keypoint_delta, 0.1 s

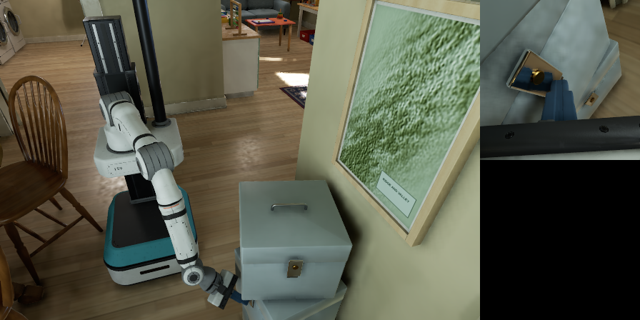R 12 976 534, 74 66 -8, -44 40 -80, 0. Camera 1385, 0 58 81, 100 0 0

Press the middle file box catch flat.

R479490493517486531480517466
